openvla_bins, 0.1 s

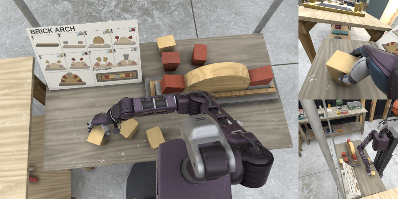R -203 138 1059, -17 73 67, -94 -31 11, 49, tips 13 11 104, 17 72 106, 3 72 105, -10 72 102, -23 70 91. Base. Camera 1873, 0 -32 -95

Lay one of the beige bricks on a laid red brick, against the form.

128 128 128 128 128 128 107 128 128 128 128 128 128 128 128 128 128 128 128 128 128 128 128 128 128
